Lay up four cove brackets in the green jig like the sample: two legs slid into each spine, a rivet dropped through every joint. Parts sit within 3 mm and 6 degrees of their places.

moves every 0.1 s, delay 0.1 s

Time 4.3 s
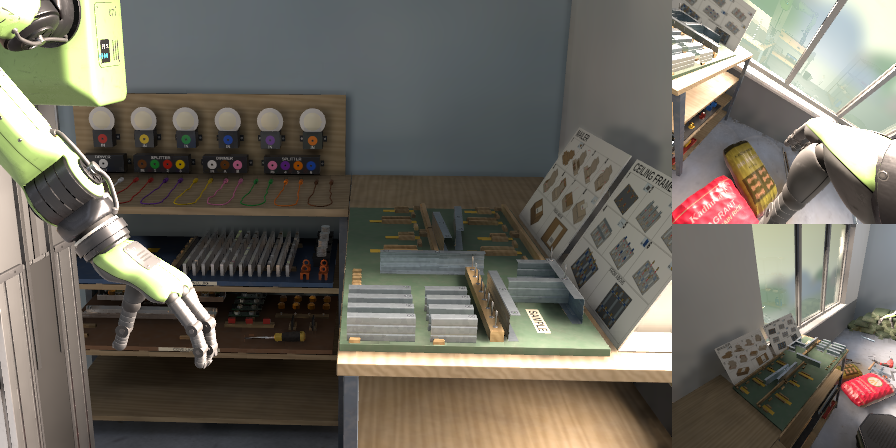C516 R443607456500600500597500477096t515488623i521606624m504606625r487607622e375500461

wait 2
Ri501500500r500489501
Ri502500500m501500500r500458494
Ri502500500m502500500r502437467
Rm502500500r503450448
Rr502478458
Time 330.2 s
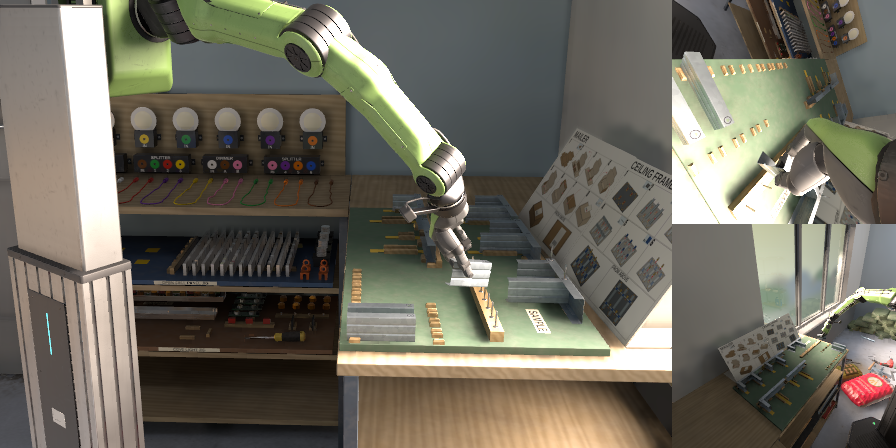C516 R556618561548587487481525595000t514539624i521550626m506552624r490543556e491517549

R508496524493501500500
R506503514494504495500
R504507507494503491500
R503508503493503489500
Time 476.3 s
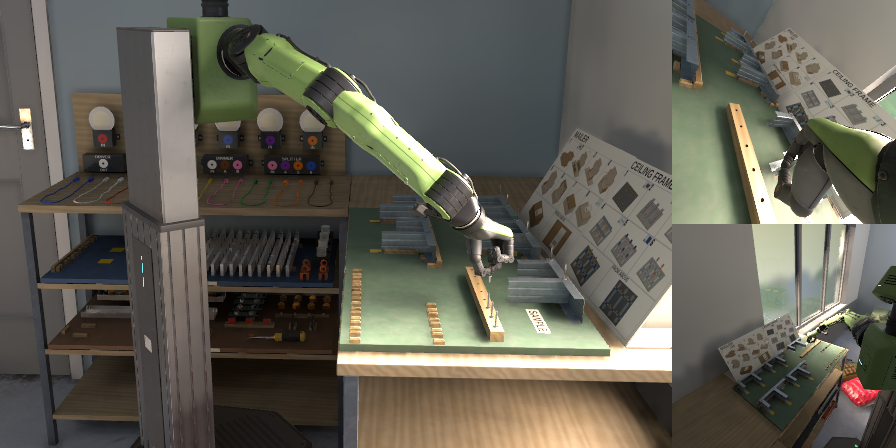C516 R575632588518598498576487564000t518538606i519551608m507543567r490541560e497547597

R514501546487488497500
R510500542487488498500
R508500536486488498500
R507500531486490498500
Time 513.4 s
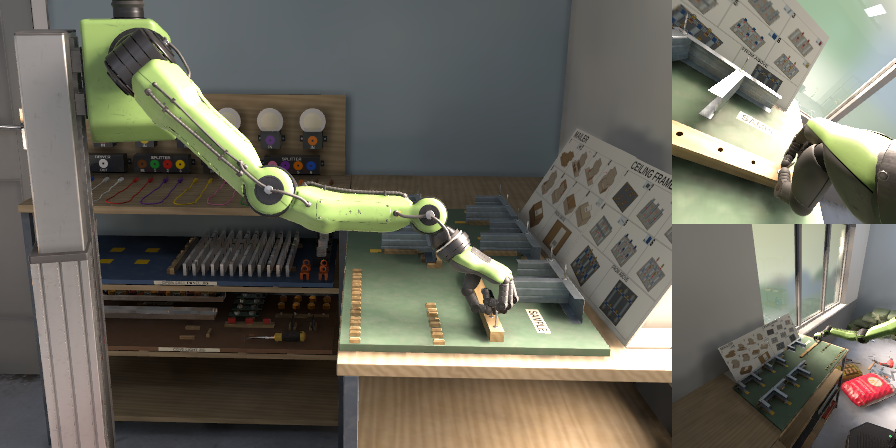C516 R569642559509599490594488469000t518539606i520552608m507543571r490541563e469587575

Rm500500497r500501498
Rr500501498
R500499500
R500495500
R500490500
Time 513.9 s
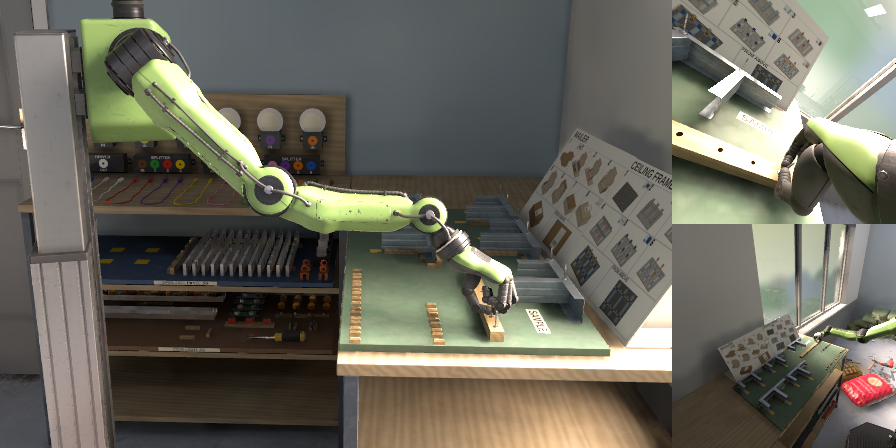C516 R569642559509599490594488469000t518539606i519552608m507543567r490542559e469587575

R500484500500501500500
R500481503
R500482518500497500500
R499486535500493501500
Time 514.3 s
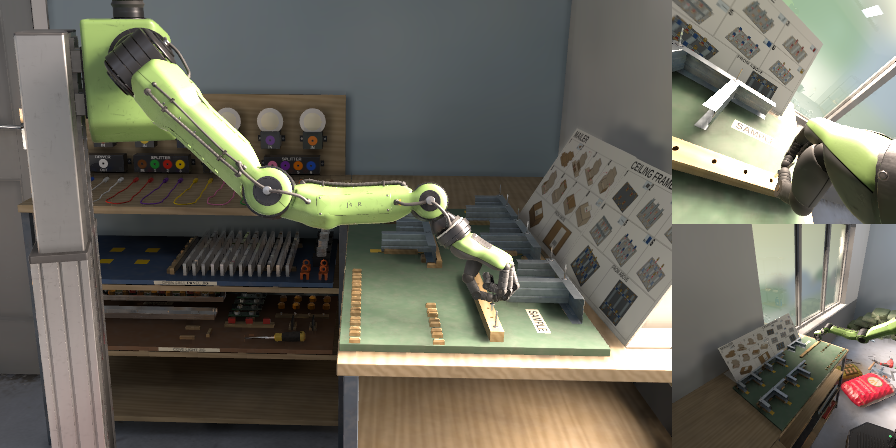C516 R569636559509599489594488468000t518539606i519552608m507543567r490542559e468587574

R498490546500490501500
R498493549500489501500
R497495549500489500500
R496495548500489500500
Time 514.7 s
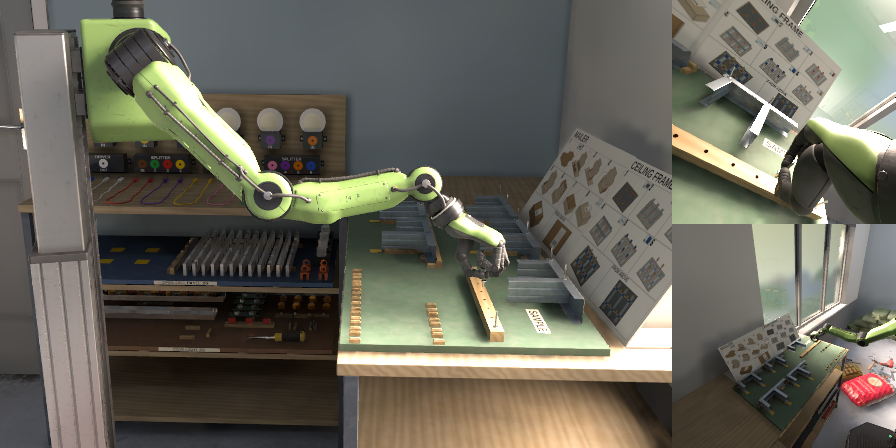C516 R569631577510599490597489481000t518539606i519552608m507543567r490542559e467591580

R495495544500489500500
R494494540500490500500
R494494534500492500500
R495495528501494499500
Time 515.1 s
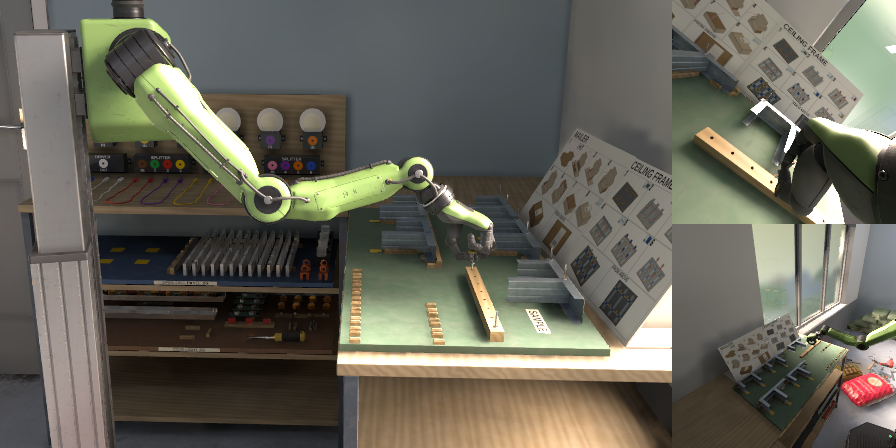C516 R567629595511599492599488497000t518539606i519552608m507543567r490542559e466594589

R497497516
R499500506500499500500
hold
hold
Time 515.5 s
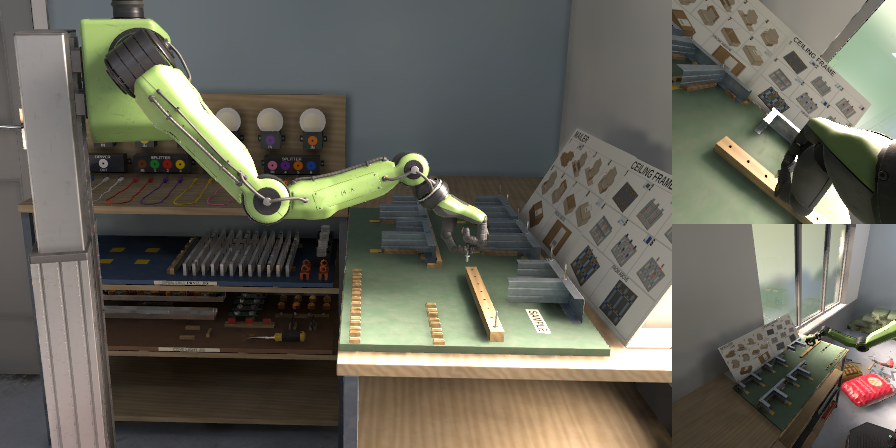C516 R566627603512599493599488502000t518539606i519552608m507543567r490542559e465595592

R500499500500500500500
B500500507
B500500520
R501500502 B500500536
B500500550
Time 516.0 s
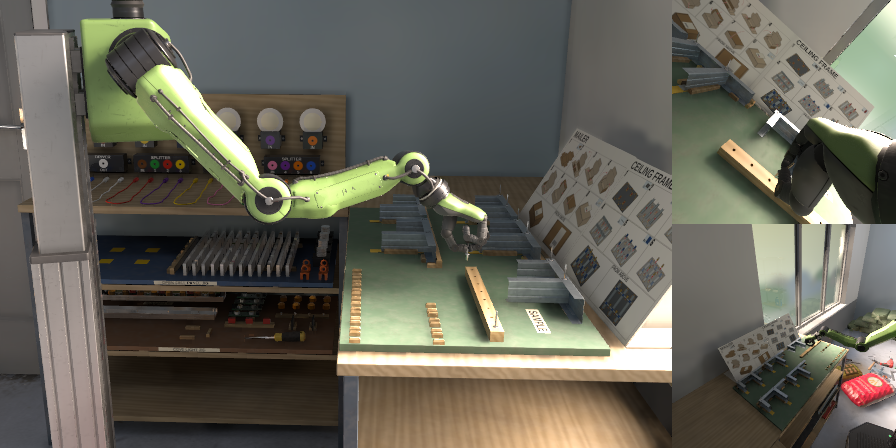C516 R566627605513599493599488504000t518539606i519552608m507543567r490542559e466595594

B500500560
R500500501 B500500567
B500500571
B500500573
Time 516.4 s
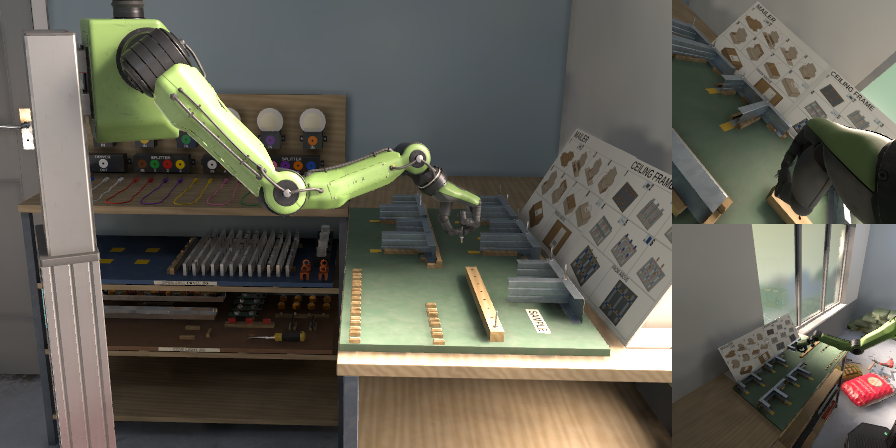C516 R569627640513599496597488522000t518539606i519552608m507543567r490542559e471595609

R499500501 B500500571
B500500566
R499500500 B500500558
R500500499 B500500547
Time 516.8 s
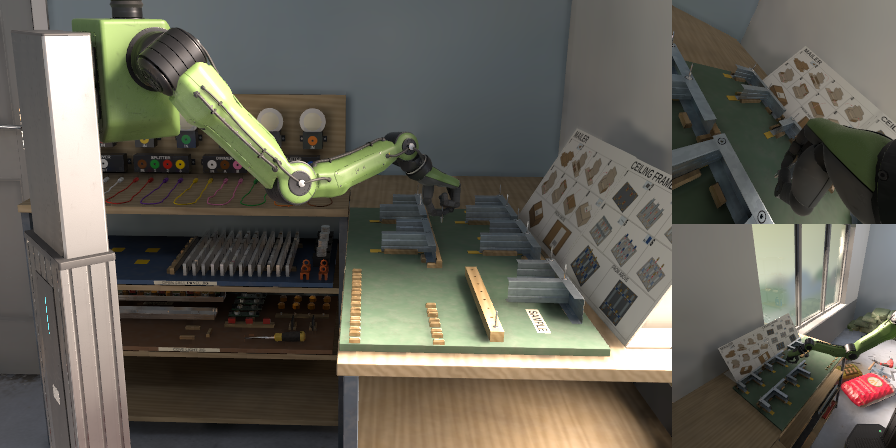C516 R563627680514599499590488542000t518539606i519552608m507543567r490542559e474595629

B500500535
R500500499 B500500520
R500500499
R500500498
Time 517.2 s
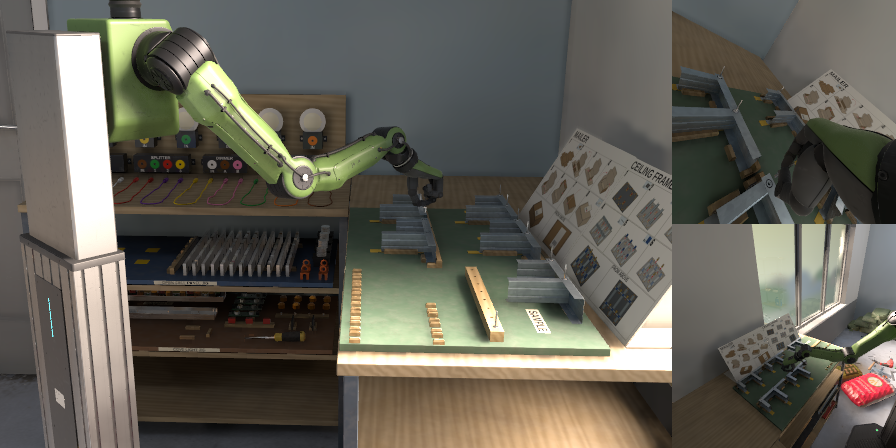C516 R557627699514599500585488552000t518539606i519552608m507543567r490542559e474595639

hold
hold
hold
hold
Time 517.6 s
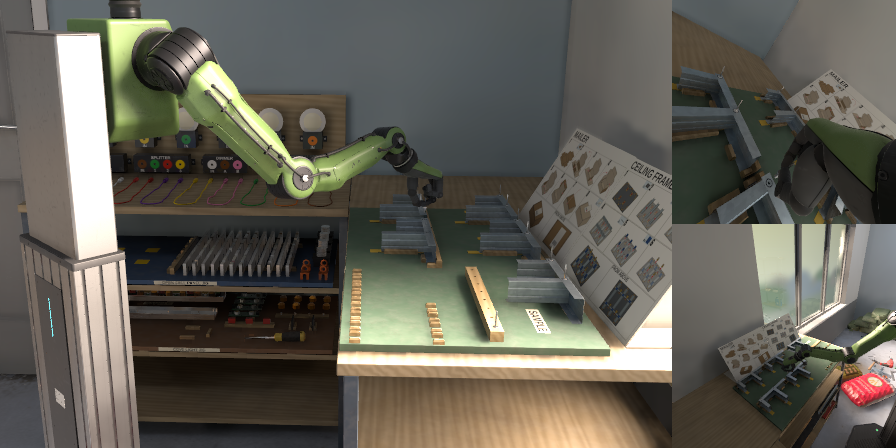C516 R557627698514599500585488551000t518539606i519552608m507543567r490542559e474595639

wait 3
R500500500
hold
hold
R500503499500501501500
R500506498501502501500
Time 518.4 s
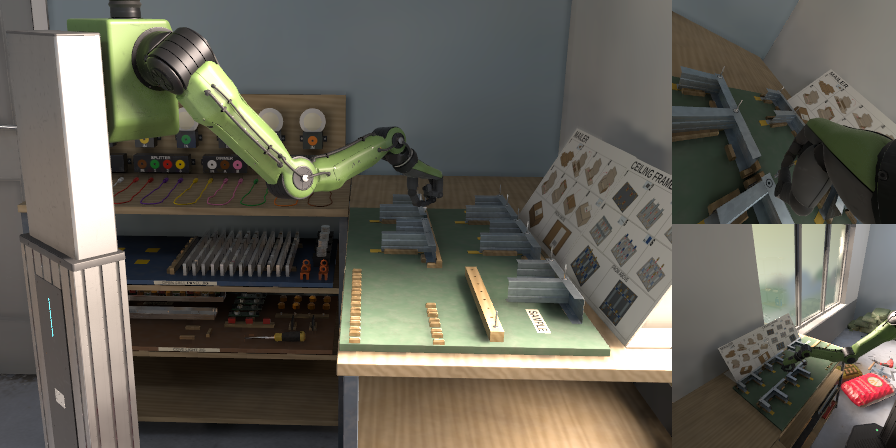C516 R557627698514599500585488551000t518539606i519552608m507543567r490542559e474595639

R500508498
R500509499
R500506500
hold
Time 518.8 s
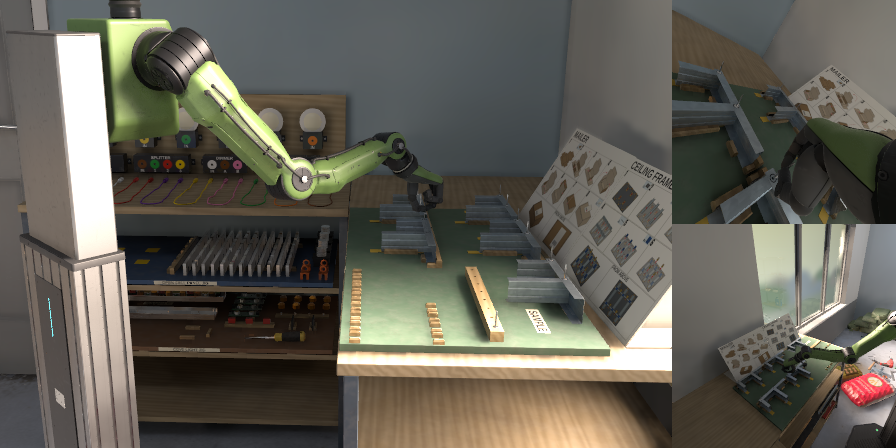C516 R557631698513599501586488550000t518539606i519552608m507543567r490542559e474595638

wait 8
R500500501
hold
hold
hold
hold
R500500500500499499500
hold
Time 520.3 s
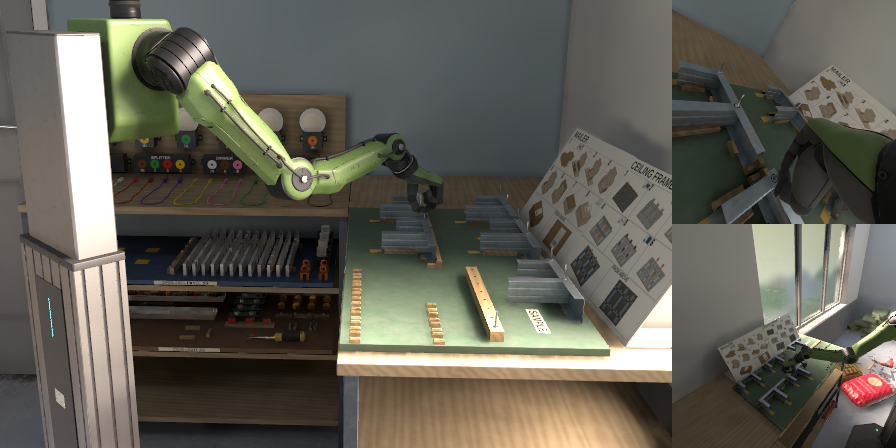C516 R557631698513599501586488550000t518539606i519552608m507543567r490542559e474595639

R499500500
hold
R499500500500499499500
hold
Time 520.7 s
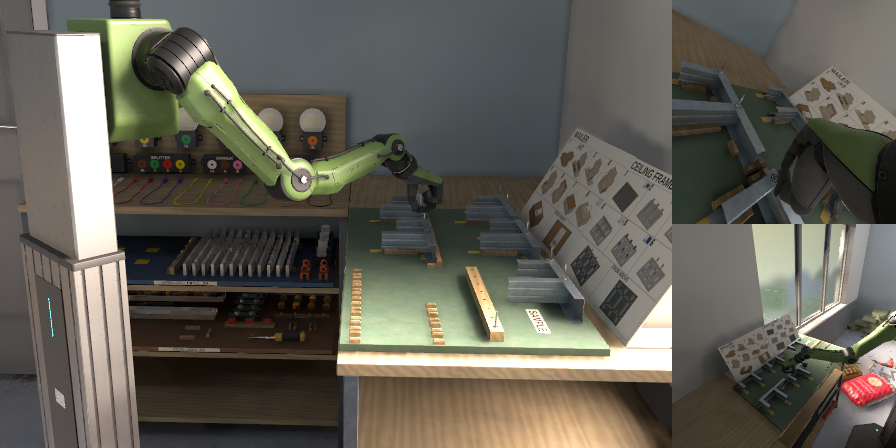C516 R557631698514599501585487551000t518539606i519552608m507543567r490542559e474596638

hold
R500502500
R500503500
R500503500
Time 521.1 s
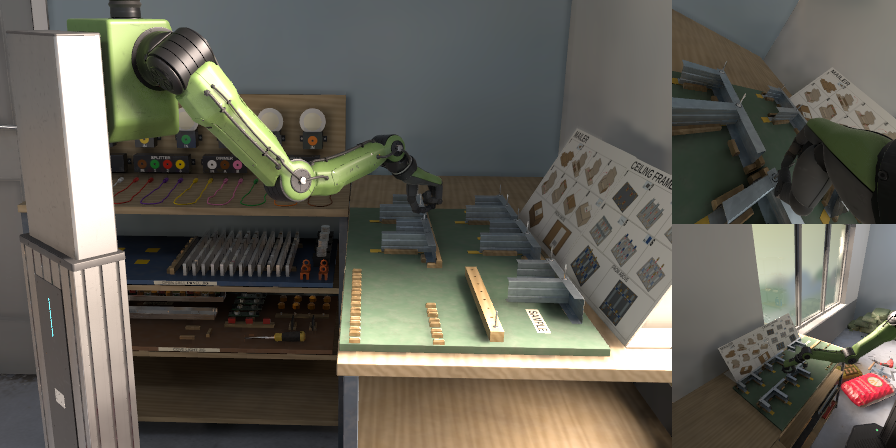C516 R557632698515599501585487551000t518539606i519552608m507543567r490542559e473596638

hold
hold
hold
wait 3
R500503500
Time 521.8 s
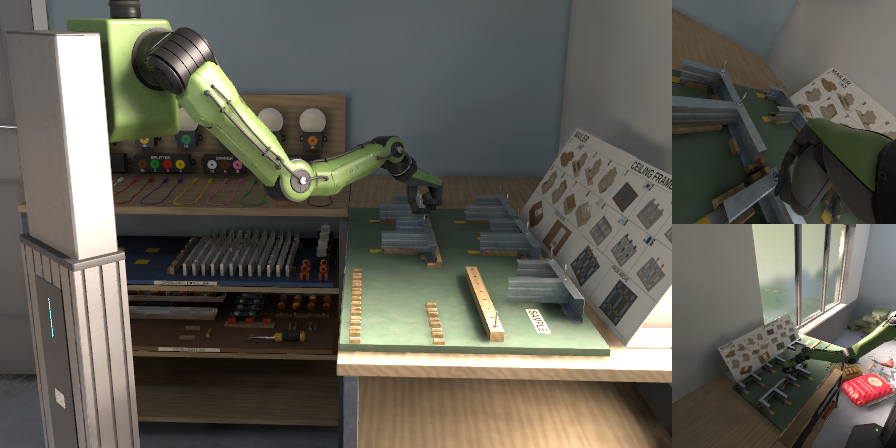C516 R557632698515599501585487551000t518539606i519552608m507543567r490542559e473596638

R500507500
hold
hold
hold
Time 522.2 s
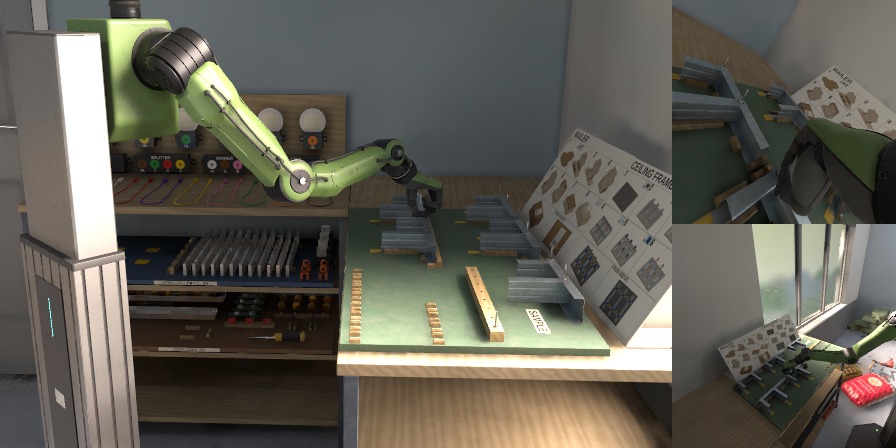C516 R557634698515599501585487551000t518539606i519552608m507543567r490542559e473596638

Rt501501499i500498499
Rt500501500i500499500
Rt500498500i500502500
Rt500497500i500503500
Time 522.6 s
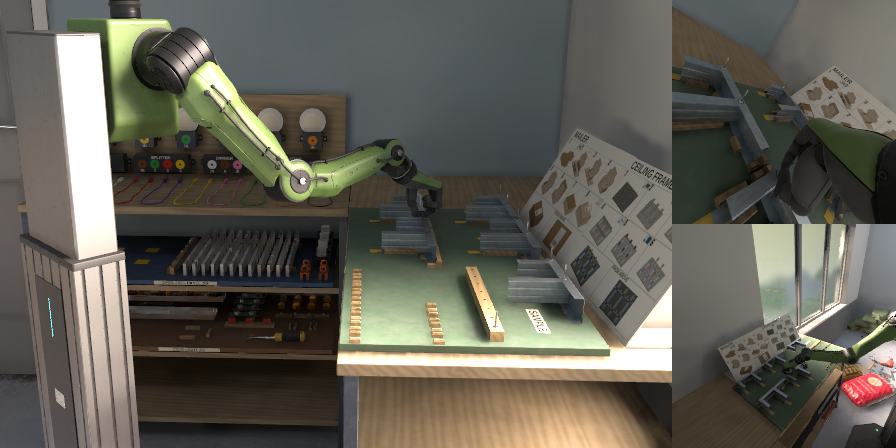C516 R557634698515599501585487551000t518538606i519552608m507543567r490542559e473596638

Rt500496500i500504499
Rt500495501i499507500m500500502r500499502
Rt500497500i499506500m500500504r500499504
Rt500499500m500500505r500499505
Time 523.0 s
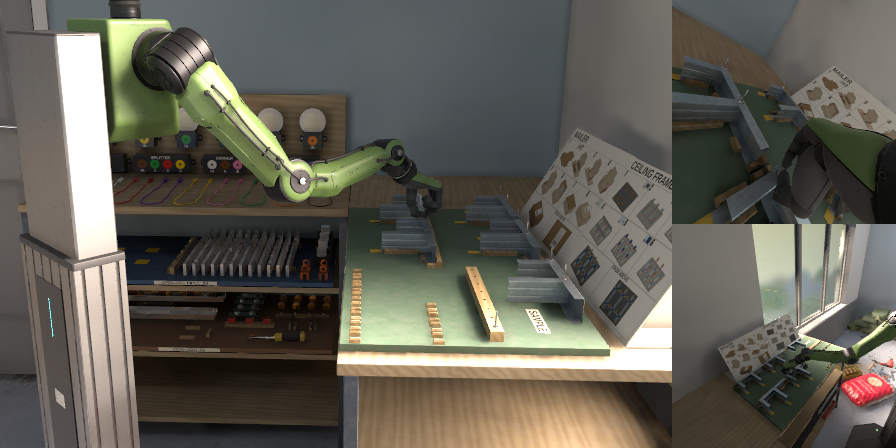C516 R557634698515599501585487551001t518534607i519557608m507543567r490541559e473596638

Rm500500504r500500504
Rr500500503
Rm500500502
hold
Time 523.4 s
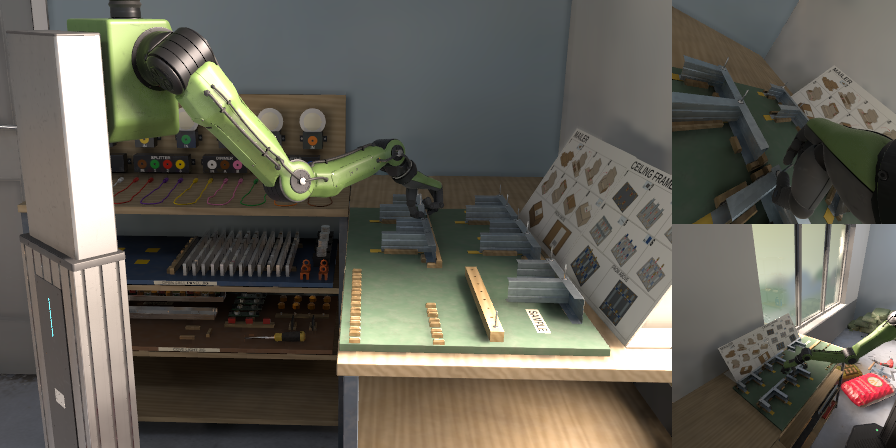C516 R557634698515599501585487551004t518533607i518561608m507543573r490540565e473596638

R499497500
R499492500
R500483500
R500474500500501500500
R507476491500504500500
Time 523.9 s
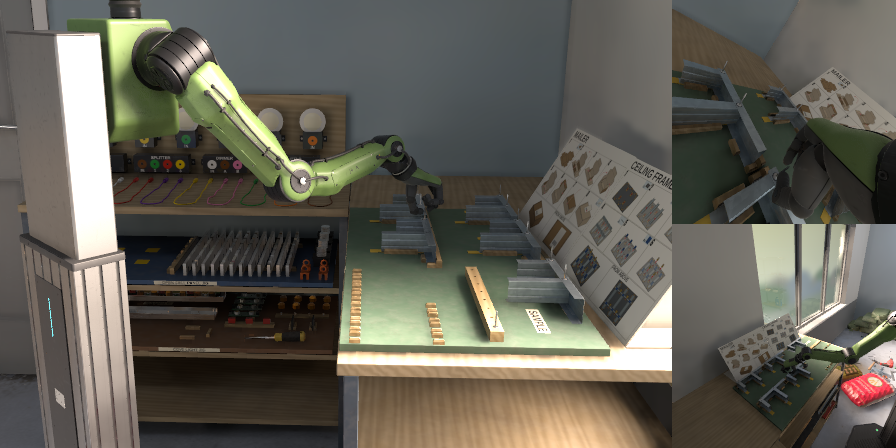C516 R557630698515599501585486551004t518533607i518561608m507543574r490540565e473596638

R518490475499508501500
R526502463499512502500
R528509458499513502500
R528511457499513501500
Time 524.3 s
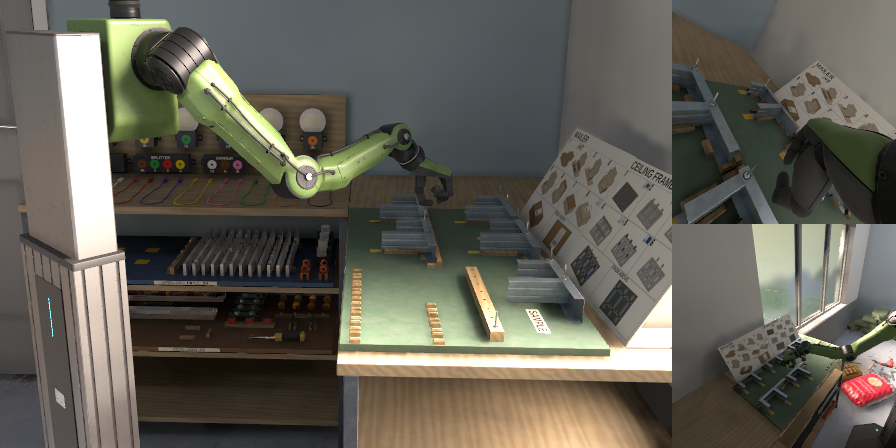C516 R563625689514599499590488542004t518533607i518561608m507543574r490540565e478594634

R526511456499513501500
R524509455500513500500
R523508453500513500500
R522507452499512500500
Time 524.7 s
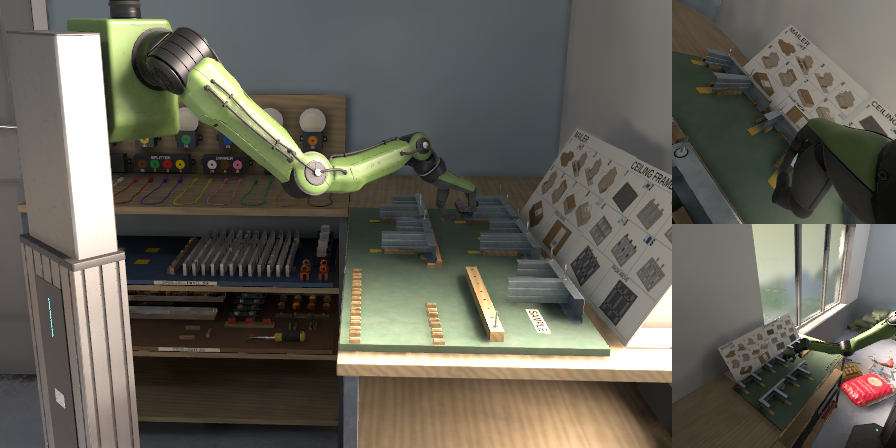C516 R574629670512599496597490523004t518533607i518561608m507543574r490540565e483591626

R522505452500512499500
R519503454500512499500
R516502457500511499500
R513500463500509499500
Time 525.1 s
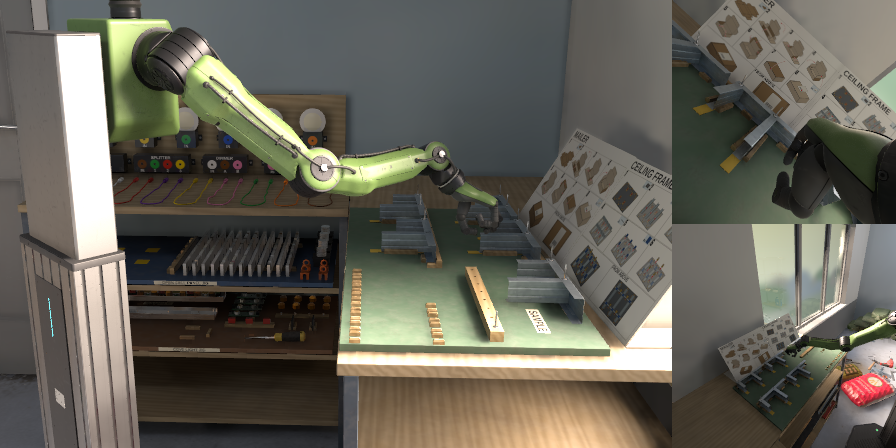C516 R583632650511599493599489505004t518533607i518561608m507543574r490540565e487587618

R511500468500508499500
R507500477500506499500
R503499489
hold
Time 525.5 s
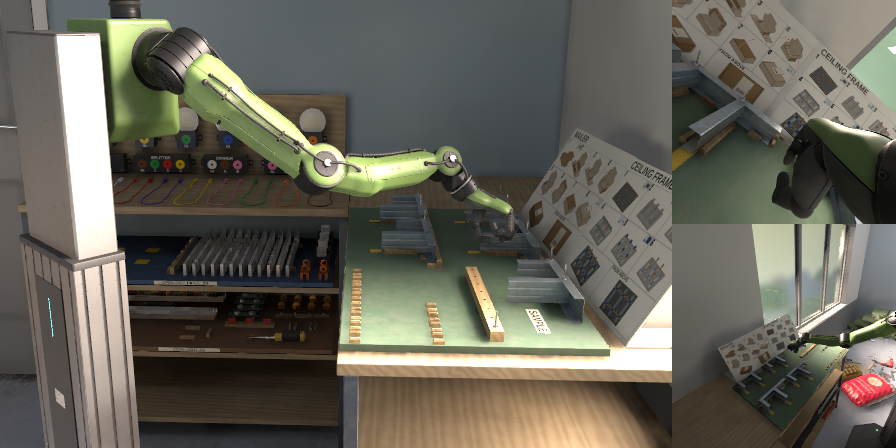C516 R588632636512599492599488493004t518533607i518561608m507543574r490540565e489585613

hold
hold
B500500496
B500500485
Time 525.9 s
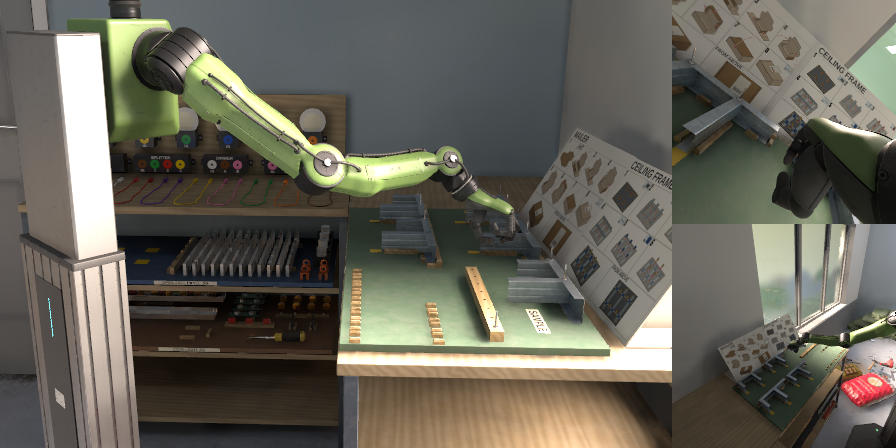C516 R588632635512599492599488493004t518533607i518561608m507543574r490540565e489585612

B500500469
R500500498 B500500454
B500500442
R500500498 B500500434
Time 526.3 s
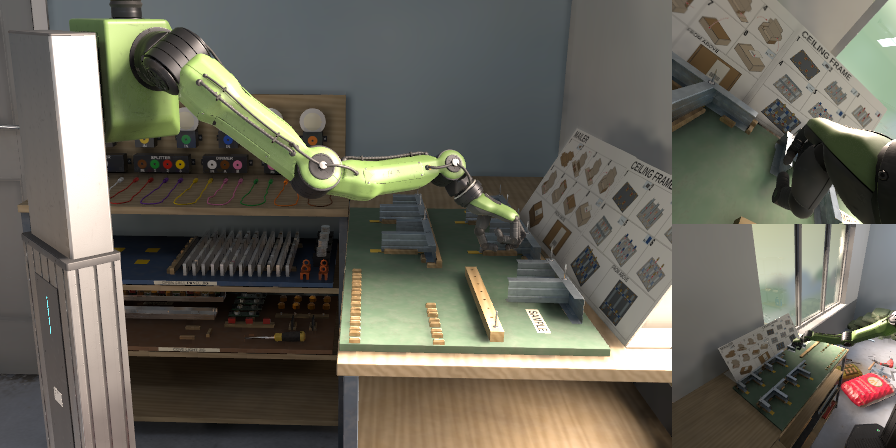C516 R587632618511599491598488485004t518533607i518561608m507543574r490540565e487585603

B500500430
B500500430
B500500434
B500500443
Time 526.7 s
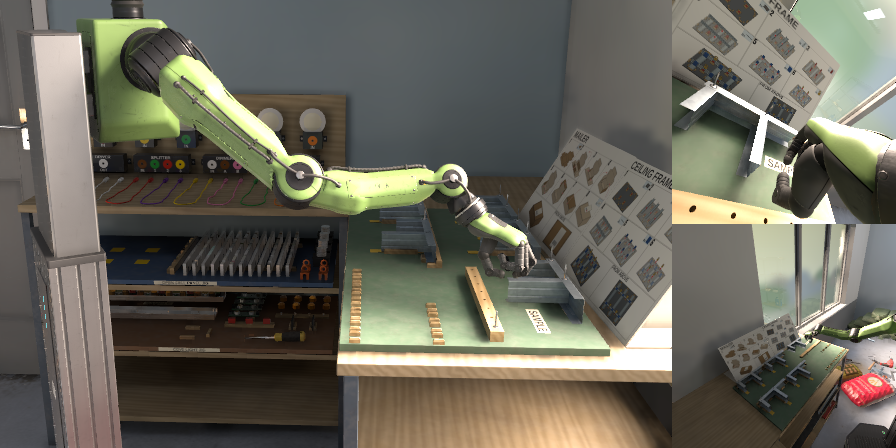C516 R580632576509599489593488465004t518533607i518561608m507543574r490540565e479585582

B500500455
B500500469
R500499502 B500500484
R500499503
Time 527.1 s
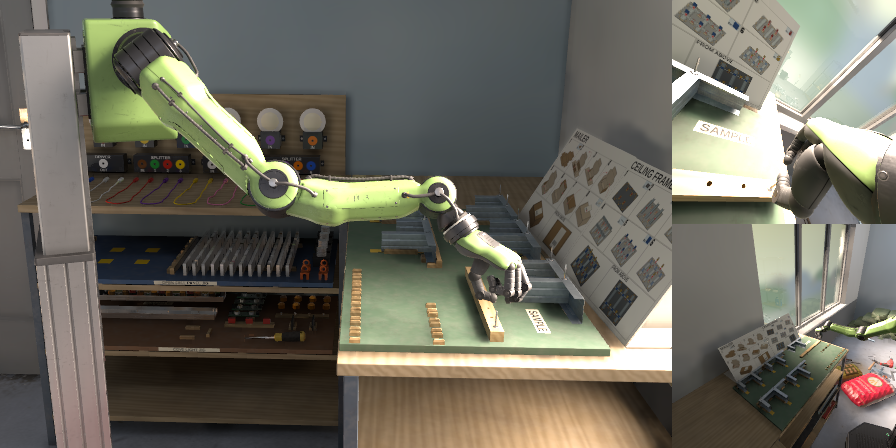C516 R570632548507599488587488452004t518533607i518561608m507543574r490540565e471585569

hold
hold
hold
hold
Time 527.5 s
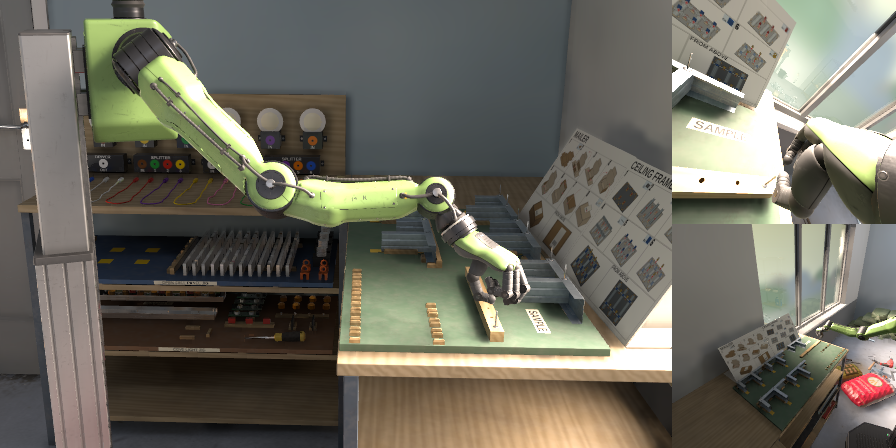C516 R569632548507599488586488451004t518533607i518561608m507543574r490540565e470585568

hold
hold
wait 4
R500506502500499500500
R499512503
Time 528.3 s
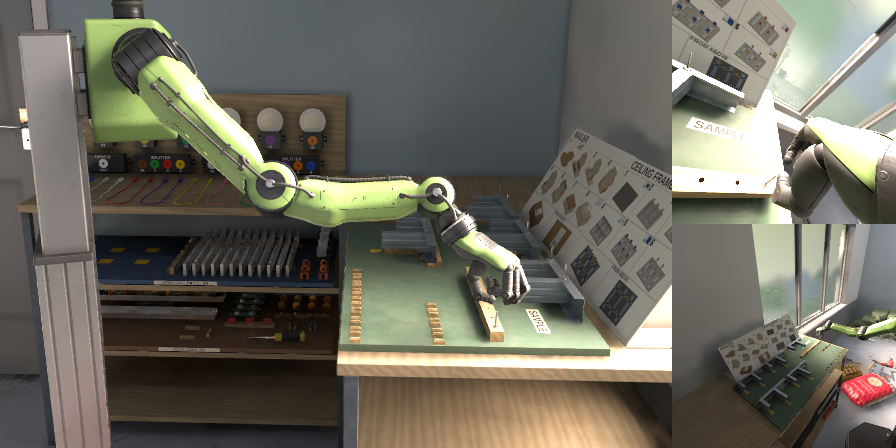C516 R569632547507599488586488451004t518533607i518561608m507543574r490540565e470585568

R499517502500498500500
R500518501500497500500
R500515501
R500511501500498500500
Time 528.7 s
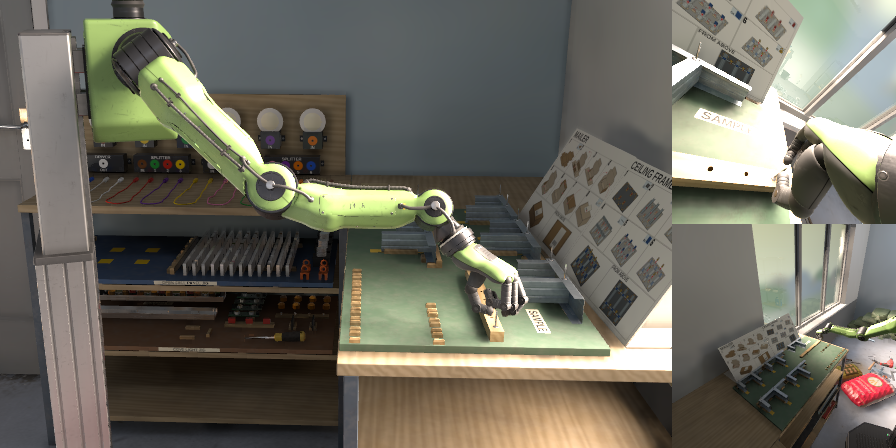C516 R569639548507599488588488454004t518533607i518561608m507543574r490540566e470586570

R500506500
R500502500
hold
hold
Rt500505500i501495500
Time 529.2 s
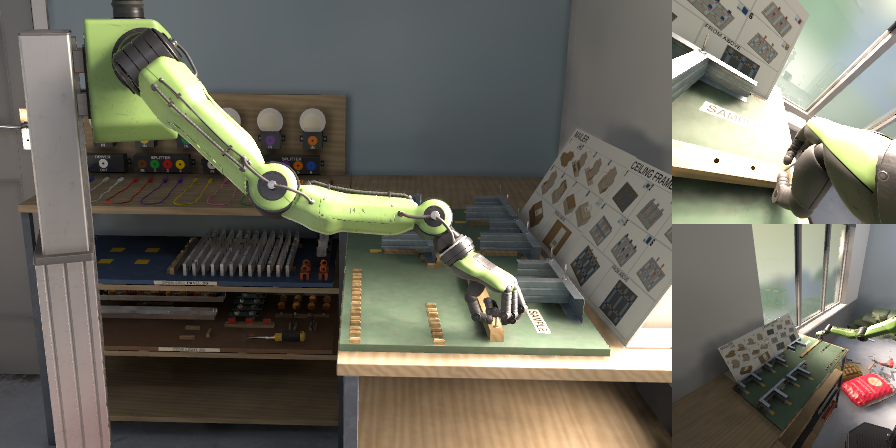C516 R569642548508599488589488456004t518533607i518561608m507543574r490540565e470586570

hold
Ri501495500
Ri500495500
Ri500495500
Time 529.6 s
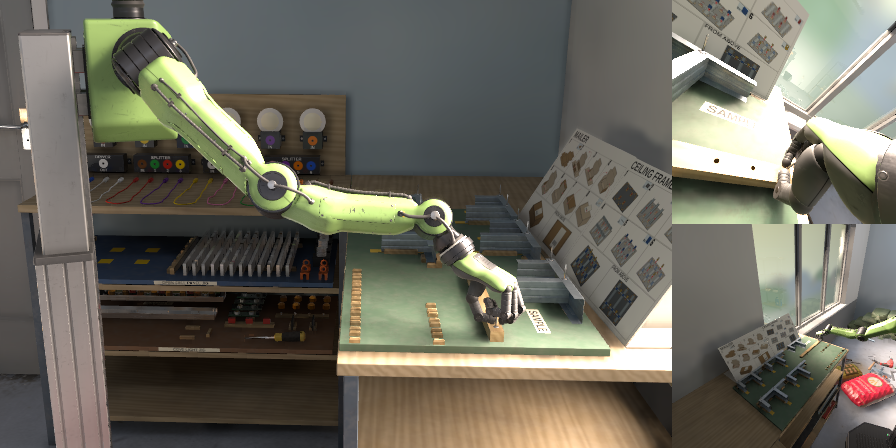C516 R569642548508599488589488456000t518537607i519557608m507543574r490540565e470586570

Rt500501500i500496500
Rt500499499i500499499
Rt500501498i500498498m500500499r500500499
Rm500500497r500500498
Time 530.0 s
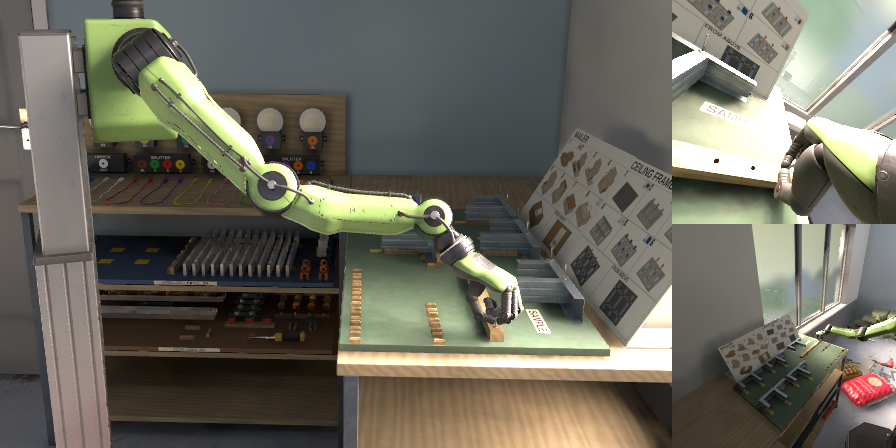C516 R569642548508599488589488456000t518537606i519553608m507543574r490540565e470586570

Rt500502499r500500497
Rm500500497r500500497
Rm500500497
Rr500501498
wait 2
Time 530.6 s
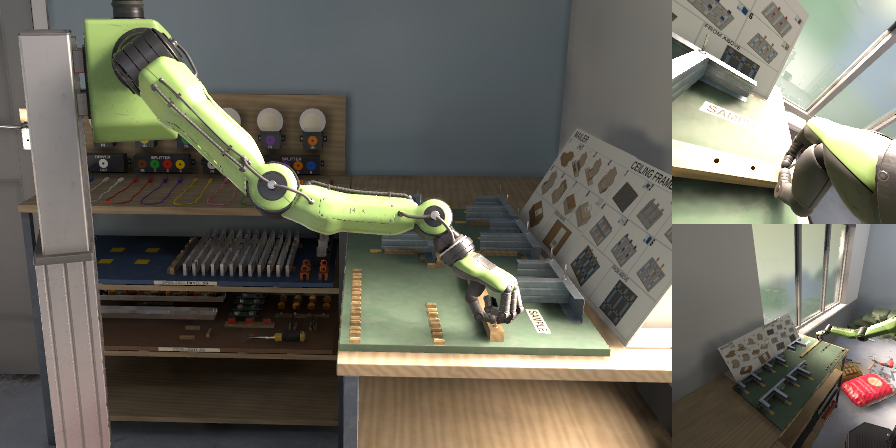C516 R569642548508599488589488455000t517538606i519552607m507543569r490541561e470586570

R500495500500501500500
R500489500500502500500
R499484500500502500500
R499481504
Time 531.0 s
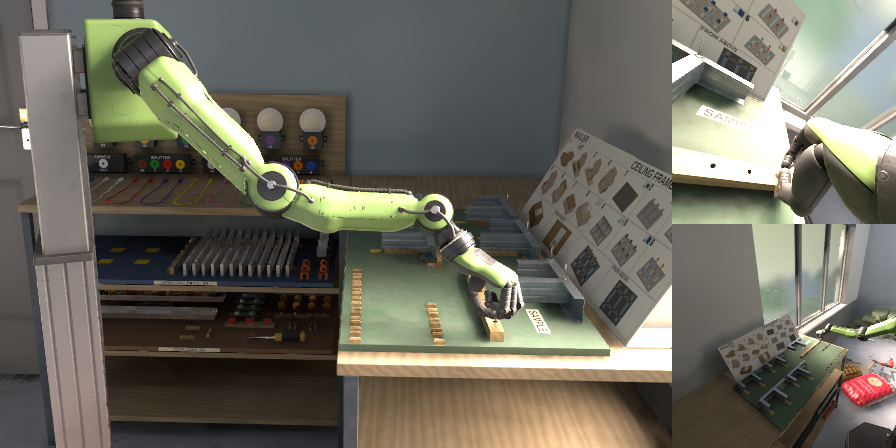C516 R569639548507599488588488454000t517538606i519552607m507543569r490541561e470586570

R500483521500497500500
R499487539500492501500
R497494551500489502500t501502500
R495497553500487501500
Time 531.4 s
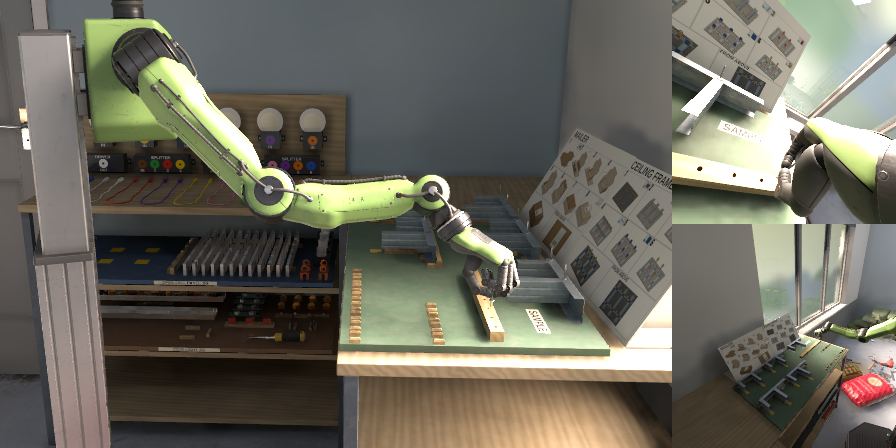C516 R568632559507599488591488460000t517538606i519552607m507543569r490541561e469588571

R493498554500487500500
R491498554500487500500
R489497554500487501500
R487495553500487500500
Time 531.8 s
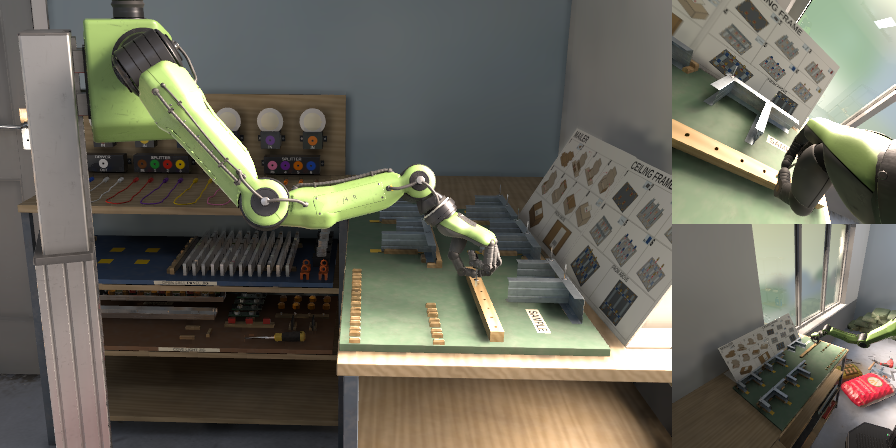C516 R565631582509599490597489479000t518538606i519552607m507543569r490541561e465594579

R485493552501487499500
R484493549501488499500t500502499i500498499m500501499
R485493540501490500500r500500499
R489494528501493500500
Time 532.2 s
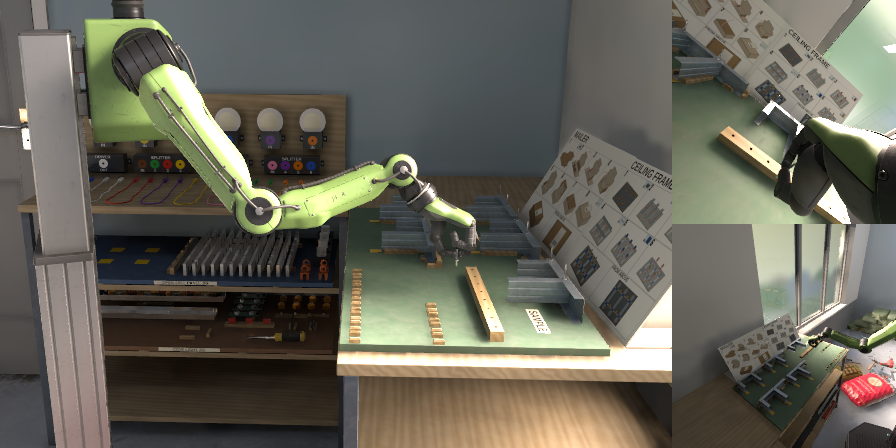C516 R559628603512599492599488497000t518538606i519552607m507544568r490541561e461600587

R494497515m500500499
R498500506500499500500
hold
R500500501500500500500r500500499
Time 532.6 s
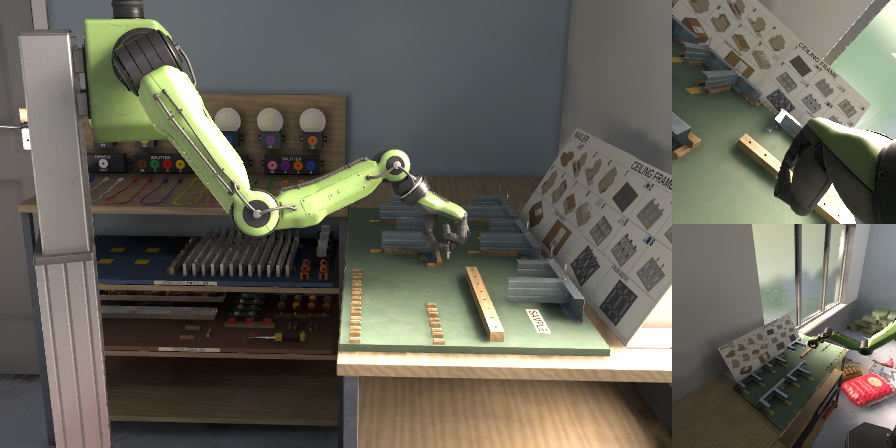C516 R557627609512599493599488502000t518538606i519552607m507544567r490541560e459601591

B500500501
R500500500 B500500509
B500500525
R500500501 B500500543
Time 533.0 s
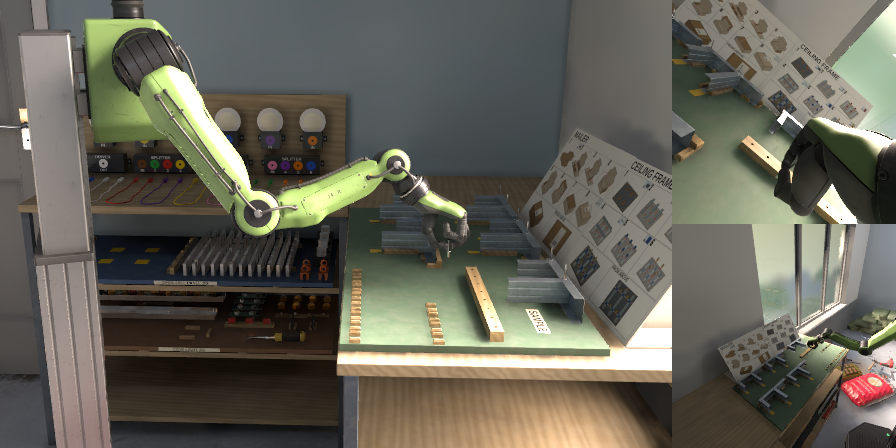C516 R557627612512599494599488504000t518538606i519552607m507544567r490541559e459601591

B500500556
R500500502 B500500564
B500500566
R500500501 B500500562
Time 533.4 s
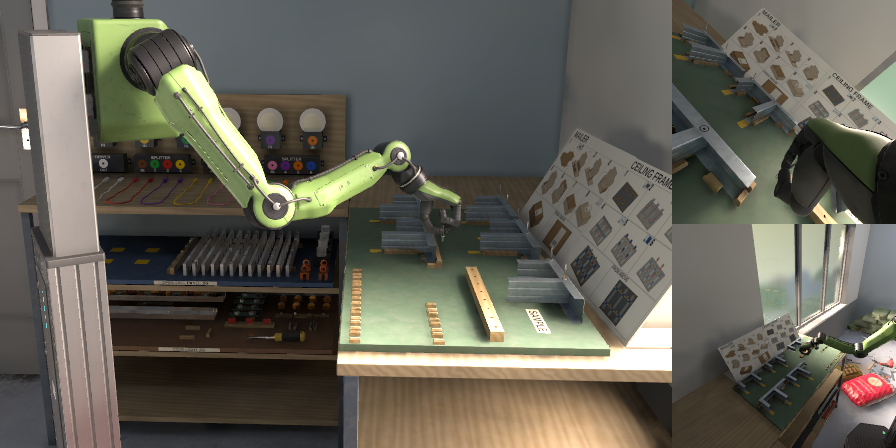C516 R559627643513599496597488521000t518538606i519552607m507544567r490541559e465601604

B500500554
R500499500 B500500541
R500500499 B500500524
R500500498
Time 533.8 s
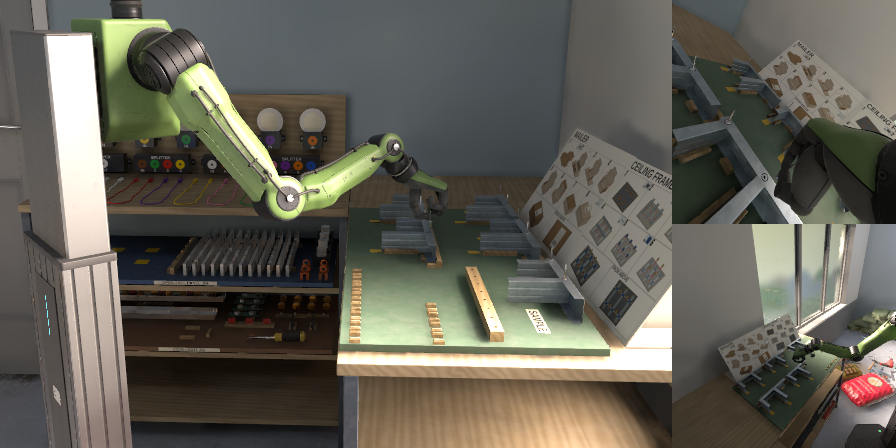C516 R555627669514599498593488535000t518538606i519552607m507544567r490541559e469601618

hold
hold
hold
hold
